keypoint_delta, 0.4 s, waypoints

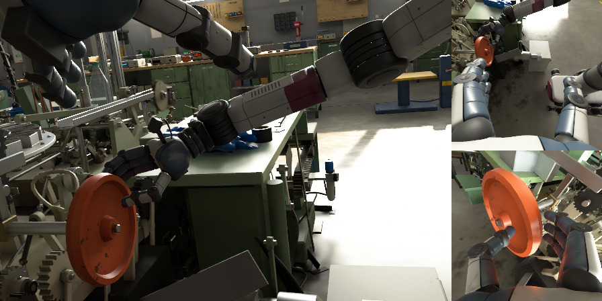R -227 256 814, -83 39 -39, -54 -39 75, 49, tips 0 -29 143, 23 37 148, 0 38 147, -23 37 147. L -65 13 363, 23 54 81, 96 4 -29, 126, tips 0 76 145, 23 -74 147, 0 -74 147, -23 -74 147. Camera 1132, -3 24 97, 99 12 0

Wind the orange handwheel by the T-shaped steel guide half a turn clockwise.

R497495498512515491490495520t500484502i500505499m500505499r500506499 L500500500
